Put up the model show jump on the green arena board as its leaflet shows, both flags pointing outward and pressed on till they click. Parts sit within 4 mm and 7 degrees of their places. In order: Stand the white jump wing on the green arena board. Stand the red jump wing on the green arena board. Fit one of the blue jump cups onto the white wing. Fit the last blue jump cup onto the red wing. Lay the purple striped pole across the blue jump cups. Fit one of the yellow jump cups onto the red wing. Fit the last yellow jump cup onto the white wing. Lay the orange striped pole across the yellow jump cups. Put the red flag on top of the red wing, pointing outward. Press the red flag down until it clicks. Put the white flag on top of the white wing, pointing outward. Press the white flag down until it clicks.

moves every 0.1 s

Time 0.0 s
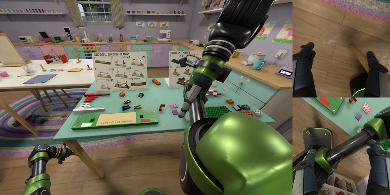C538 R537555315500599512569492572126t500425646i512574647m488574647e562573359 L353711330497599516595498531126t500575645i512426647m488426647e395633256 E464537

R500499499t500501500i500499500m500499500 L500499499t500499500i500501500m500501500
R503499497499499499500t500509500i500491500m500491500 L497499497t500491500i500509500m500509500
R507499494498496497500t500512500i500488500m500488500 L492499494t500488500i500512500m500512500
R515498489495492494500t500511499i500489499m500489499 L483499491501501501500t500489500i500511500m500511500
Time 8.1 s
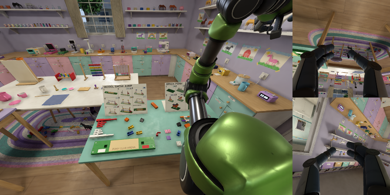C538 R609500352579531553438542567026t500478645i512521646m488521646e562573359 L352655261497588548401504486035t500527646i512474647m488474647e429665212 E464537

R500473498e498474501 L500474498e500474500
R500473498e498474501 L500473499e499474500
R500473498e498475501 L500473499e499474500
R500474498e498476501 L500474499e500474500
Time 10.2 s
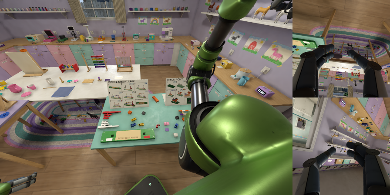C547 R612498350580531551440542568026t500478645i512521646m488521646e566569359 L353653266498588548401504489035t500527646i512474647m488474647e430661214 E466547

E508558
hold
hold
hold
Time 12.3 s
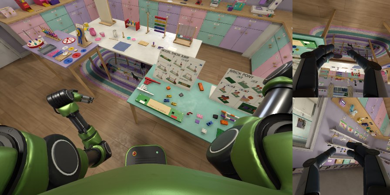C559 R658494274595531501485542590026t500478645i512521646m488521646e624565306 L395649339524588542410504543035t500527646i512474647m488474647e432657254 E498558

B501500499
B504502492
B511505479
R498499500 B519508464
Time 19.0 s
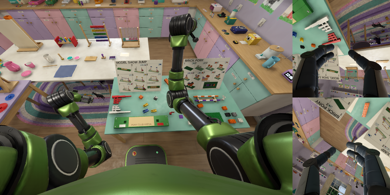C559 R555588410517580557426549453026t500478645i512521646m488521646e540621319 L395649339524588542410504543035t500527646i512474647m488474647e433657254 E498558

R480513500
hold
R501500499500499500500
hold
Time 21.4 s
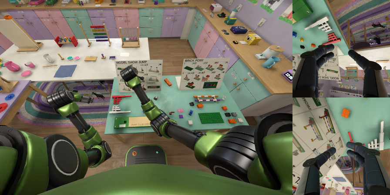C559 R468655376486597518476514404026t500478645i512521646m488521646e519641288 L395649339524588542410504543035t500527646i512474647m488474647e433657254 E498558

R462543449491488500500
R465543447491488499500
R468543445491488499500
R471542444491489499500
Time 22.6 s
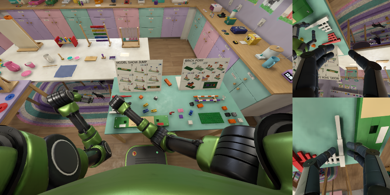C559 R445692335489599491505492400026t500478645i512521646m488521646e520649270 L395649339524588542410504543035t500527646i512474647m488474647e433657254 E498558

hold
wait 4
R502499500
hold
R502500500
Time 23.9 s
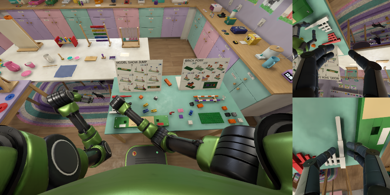C559 R445694336489599491505492400026t500478645i512521646m488521646e520649270 L395649339524588542410504543035t500527646i512474647m488474647e433657254 E498558

R503518499
R502515499
R501510499
R501505499
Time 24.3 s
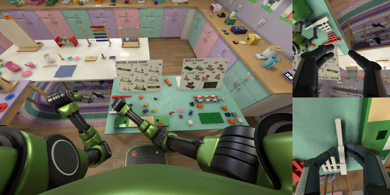C559 R446700336489599491505492400026t500478645i512521646m488521646e521649270 L395649339524588542410504543035t500527646i512474647m488474647e433657254 E498558

hold
hold
hold
Rt500504500i500496500m500496500
hold
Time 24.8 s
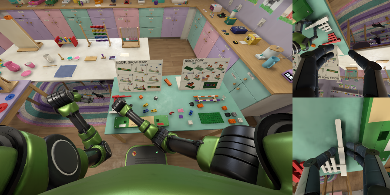C559 R446700336489599491505492400022t500480645i512520646m488520646e521650270 L395649339524588542410504543035t500527646i512474647m488474647e433657254 E498558

Rt500504500i500495500m500495500
Rt500504500i500495500m500495500
Rt500504500i500495500m500495500
Rt500504500i500495500m500495500
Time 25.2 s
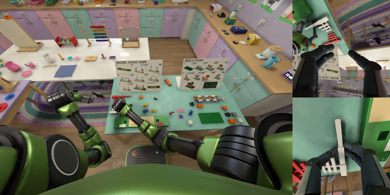C559 R446700336488599491505492400013t500484645i512514647m488514647e521650270 L395649339524588542410504543035t500527646i512474647m488474647e433657254 E498558

Rt500499500i500495500m500495500
Rt500504499i500497499m500497499
Rt500513494i500492496m500492496
Rt500521490i500488494m500487494
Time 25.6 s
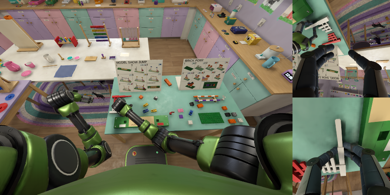C559 R446700336488599491505492400010t500485645i512513646m488513646e521650270 L395649339524588542410504543035t500527646i512474647m488474647e433657254 E498558

R501497499t500521490i500486493m500486493
R501493499t500519491i500485493m500485493
R501487499i500484493
R501481499t500513495i500489496m500489496
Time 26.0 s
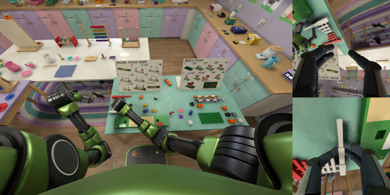C559 R446698335489599491505492400009t500487644i512513646m488513646e521649270 L395649339524588542410504543035t500527646i512474647m488474647e433657254 E498558

R500478500t500512495
R500481500
R500486499
R501493499
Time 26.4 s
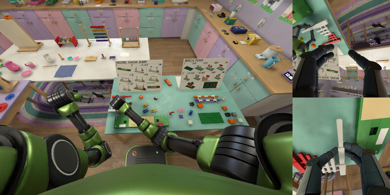C559 R446692336488599491505492400009t500486644i512513646m488513646e520649270 L395649339524588542410504543035t500527646i512474647m488474647e433657254 E498558

hold
hold
R502491497504498500500
R502481495508495501500
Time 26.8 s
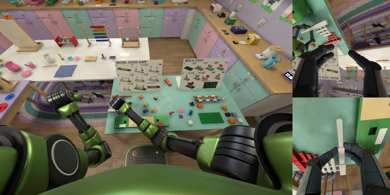C559 R446690335489599493506494400009t500486644i512513646m488513646e521649270 L395649339524588542410504543035t500527646i512474647m488474647e433657254 E498558

R503466491515490502500
R504453488522485502500
R506445484528480499500
R506444481531478495500t500514494i500487495m500487494
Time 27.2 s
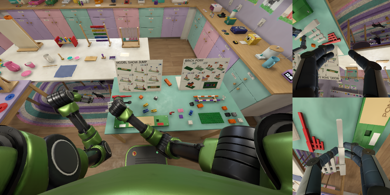C559 R447674332487598518525520405009t500486644i512513646m488513646e526653263 L395649339524588542410504543035t500527646i512474647m488474647e433657254 E498558

R506453479532476489500t500516493i500486494m500486494
R506465478531476484500t500518492i500484493m500484493
R506479478530477479500
R506489479529478475500
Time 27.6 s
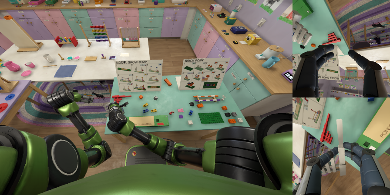C559 R449662325496586550556543430009t500487644i512513646m488513646e533656254 L395649339524588542410504543035t500527646i512474647m488474647e433657254 E498558

R506497480529479472500
R506501480528479471500
R506504480528480470500
R506505480527481470500
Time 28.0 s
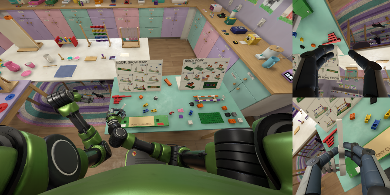C559 R451662319508563577585536462009t500487644i512513646m488513646e541657249 L395649339524588542410504543035t500527646i512474647m488474647e433657254 E498558

R506506481527482470500
R506505482527483471500
R506505483527484473500
R506505485525486476500
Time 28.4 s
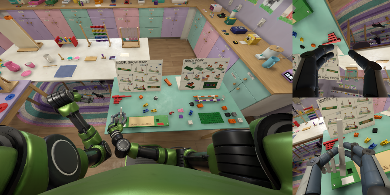C559 R453663314507532595599511489009t500487644i512513646m488513646e550658246 L395649339524588542410504543035t500527646i512474647m488474647e433657255 E498558

R505508488520489481500
R504510492514493487500t500512495i500488495m500488495
R503511495507496493500t500511496i500489496m500489495
R502510497503498497500
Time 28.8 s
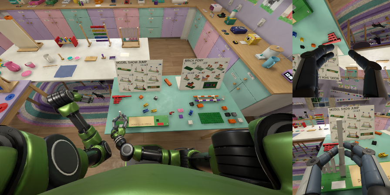C559 R454666311502515599600496499009t500486644i512513646m488512646e556658245 L395649339524588542410504543035t500527646i512474647m488474647e433657255 E498558

hold
hold
hold
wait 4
R501501500
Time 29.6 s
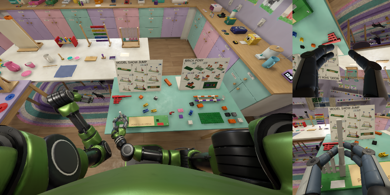C559 R454668311502515599600496499009t500486645i512513646m488512646e556658245 L395649339524588542410504543035t500527646i512474647m488474647e433657255 E498558

R500503500
R500505500501500500500
R500506500
R501507500
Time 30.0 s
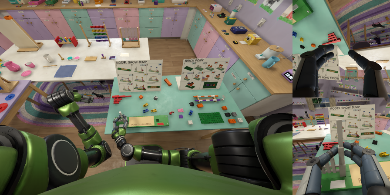C559 R454670312502514599600496499009t500486645i512513646m488512646e556658245 L395649339524588542410504543035t500527646i512474647m488474647e433657255 E498558

R501507499
R501508498501500500500
R501510497502499500500
R501509497
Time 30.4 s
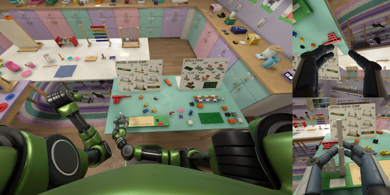C559 R454673311501513599600496499009t500486645i512513646m488512646e556658245 L395649339524588542410504543035t500527646i512474647m488474647e433657255 E498558

R501508498
hold
hold
hold
Rt500509497i500492497m500492497
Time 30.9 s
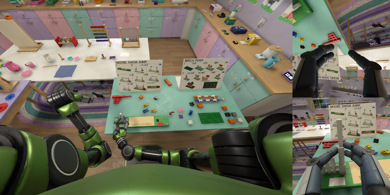C559 R454674311501513599600496500009t500486645i512513646m488512646e556658245 L395649339524588542410504543035t500527646i512474647m488474647e433657255 E498558

Rt500503499i500497499m500497499
Rt500499500i500501500m500501500
Rt500498500i500502500m500502500
Rt500497500i500503500m500503500
R501500499501500500500t500496500i500504500m500504500
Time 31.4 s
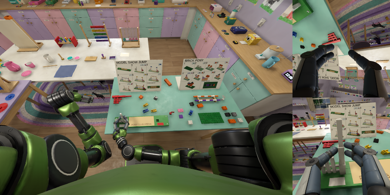C559 R454674311501513599600496500016t500483645i512516646m488515646e556658245 L395649339524588542410504543035t500527646i512474647m488474647e433657255 E498558

Rt500493500i500507500m500507500
Rm500507500
Ri500505500
hold
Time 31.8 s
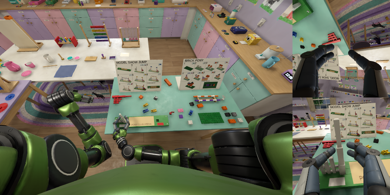C559 R454675311501512599600496500028t500476645i512522646m488522646e556658245 L395649339524588542410504543035t500527646i512474647m488474647e433657255 E498558

R501499498
R501498494
R501497488500499500500
R501492481500497501500
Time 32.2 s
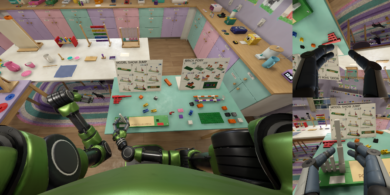C559 R454674309500512599600496500029t500476645i512523647m488523646e556658245 L395649339524588542410504543035t500527646i512474647m488474647e433657255 E498558

R502485475500495502500
R502471475500494503500
R502458479499493503500
R501444489499496504500
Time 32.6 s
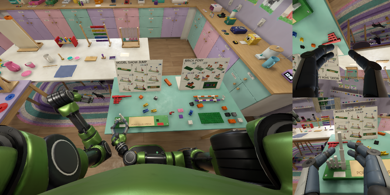C559 R454663301492513599600499508029t500476645i512523647m488523646e561658246 L395649339524588542410504543035t500527646i512474647m488474647e433657255 E498558

R500437498498499504500
R498438512494505507500
R496445524489511511500
R494459537482517517500
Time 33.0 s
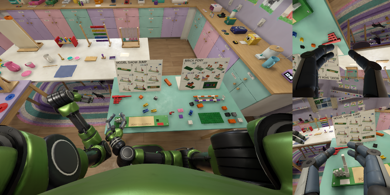C559 R453643306498521598600509500029t500476645i512523647m488523646e556658246 L395649339524588542410504543035t500527646i512474647m488474647e433657255 E498558

R492472546478521521500
R492485553475524523500
R492492556474525524500
R492495557474526525500
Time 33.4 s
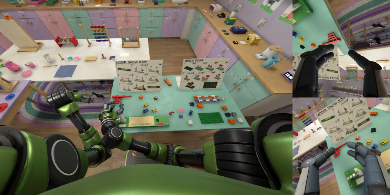C559 R450639325514551585589531466029t500476645i512523647m488523646e534656250 L395649339524588542410504543035t500527646i512474647m488474647e433657255 E498558

R492497557474526525500
R493502557474525525500
R494509557474524525500
R495521555475524524500
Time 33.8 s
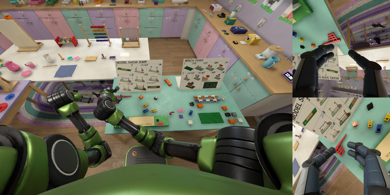C559 R448641345517580558562537431029t500476645i512523647m488523646e516649263 L395649339524588542410504543035t500527646i512474647m488474647e433657254 E498558

R495533552476523522500
R496546548478521521500
R496554545479519520500
R497560542481518519500
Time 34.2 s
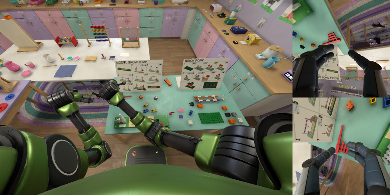C559 R445658361506595530532527409029t500476645i512523647m488523646e511642277 L395649339524588542410504543035t500527646i512474647m488474647e433657254 E498558

R497563539482517517500
R498563535484515516500
R498561531486514514500
R499554523490510511500
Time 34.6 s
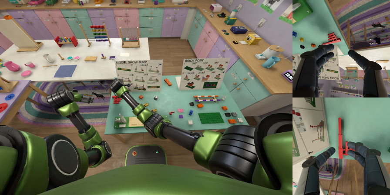C559 R444680373492599511510512401029t500476645i512523647m488523646e510637287 L395649339524588542410504543035t500527646i512474647m488474647e433657254 E498558

R499544515493507508500
R500530507
R500518502
R501509500
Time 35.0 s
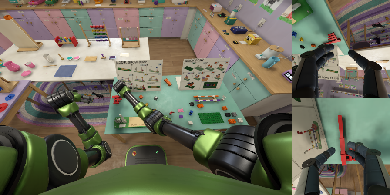C559 R444691376487599507505508400029t500476645i512523647m488523646e510635291 L395649339524588542410504543035t500527646i512474647m488474647e433657254 E498558

R501503499
hold
hold
hold
R501506499t500501500i500498500m500499500
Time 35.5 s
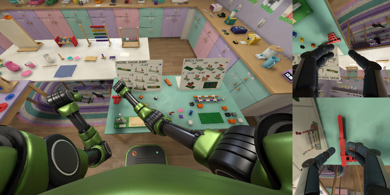C559 R444691376487599507506508400029t500476645i512523647m488523646e510635291 L395649339524588542410504543035t500527646i512474647m488474647e433657254 E498558

R502513499500501500500t500507498i500494499m500494499
R503519498t500503500i500498500m500498500
R503521498t500508498i500493498m500493498
R502518498t500497502i500502501m500502501
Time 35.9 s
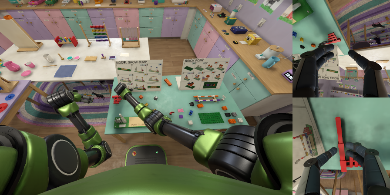C559 R444698376488599507505508400018t500483644i512518646m488518645e510635291 L395649339524588542410504543035t500527646i512474647m488474647e433657254 E498558

R502512499t500496501
Ri500504501
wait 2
R501500499
hold
Rt500504500i500497500m500495499
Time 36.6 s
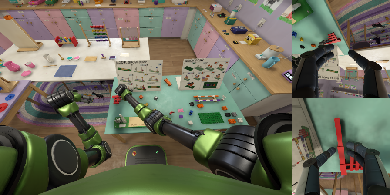C559 R444700376488599507505508400026t500477645i512521646m488521647e510635291 L395649339524588542410504543035t500527646i512474647m488474647e433657254 E498558

Ri500496500m500494499
Rt500504500m500495500
Rt500504500i500496500m500496500
Rt500504500i500496500m500496500
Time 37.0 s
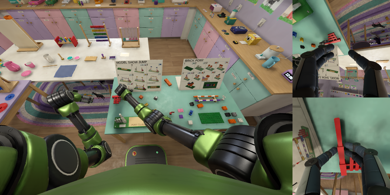C559 R444700376488599507505508400017t500482645i512517646m488516646e510635291 L395649339524588542410504543035t500527646i512474647m488474647e433657254 E498558

Rt500504500i500496500m500495500
Rt500504500i500496500
Rt500499500i500496500m500501500
Rt500504498i500498499m500496498
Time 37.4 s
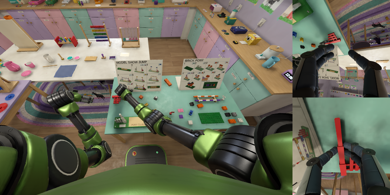C559 R444700376488599507505508400013t500484646i512513647m488514647e510635291 L395649339524588542410504543035t500527646i512474647m488474647e433657254 E498558

Rt500512495i500493497m500490496
Rt500520491i500488495m500485494
Rt500521490i500486494m500484493
Rt500519491m500484493
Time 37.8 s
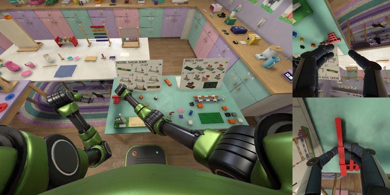C559 R444700376488599507505508400009t500486644i512513646m488513646e510635291 L395649339524588542410504543035t500527646i512474647m488474647e433657254 E498558

R501495499i500485494
R501490499
R501483499
R500478500
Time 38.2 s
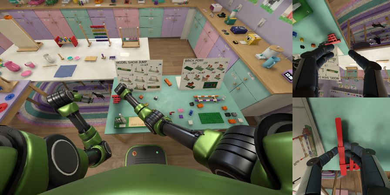C559 R444697376488599507505508400009t500487644i512513646m488513646e510635291 L395649339524588542410504543035t500527646i512474647m488474647e433657254 E498558

R501479499
R501483499
R501490499
hold
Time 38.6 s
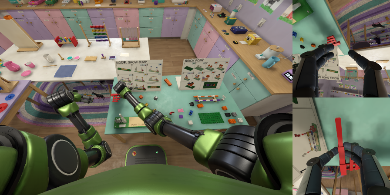C559 R444692376488599507505508400009t500487644i512513646m488513646e511635290 L395649339524588542410504543035t500527646i512474647m488474647e433657254 E498558

hold
hold
R501498499
R501494499e499495501 L501495499e500496501
R501488499e499489501 L501488499e500489501
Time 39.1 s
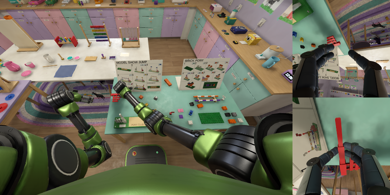C559 R444691376488599507505508400009t500487644i512513646m488513646e511636290 L395649339524588542410504543035t500527646i512474647m488474647e433657254 E498558

R501480499e499481501 L501480499e499481501
R501473499e500476501 L501473499e498476503
R501468499e500474501 L501468499e497474504
R501469499e499474501 L501469499e498474503
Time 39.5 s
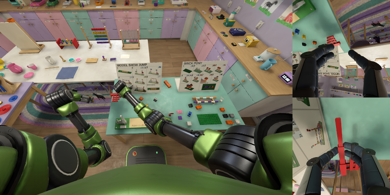C559 R444690376488599507505508400009t500487644i512513646m488513646e511636290 L395648339524588542410504543035t500527646i512474647m488474647e433658255 E498558

R501472499e499474501 L501472499e499474502
R501475499e499474501 L501474499e500475500
R501474499e499474501 L501473499e500475501
R501474499e499474501 L501474499e500475500
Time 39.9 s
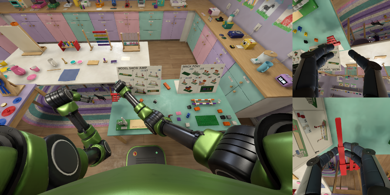C559 R444690376488599507505508400009t500487644i512513646m488513646e511636290 L395647339524588542410504543035t500527646i512474647m488474647e433658255 E498558

R501474499e499474501 L501475499e500475500
R501474499e499474501 L501475499e500475500
R501475499e499474501 L501475499e500475500
R501479499e499474501 L501479499e502475497
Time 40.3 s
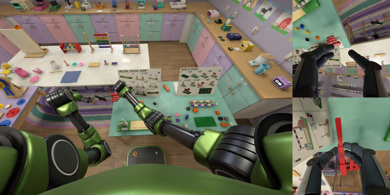C559 R444690376488599507505508400009t500487644i512513646m488513646e511636290 L395647339524588542410504543035t500527646i512474647m488474647e433658255 E498558

R501486499e499480501 L501486499e503481496
hold
hold
hold
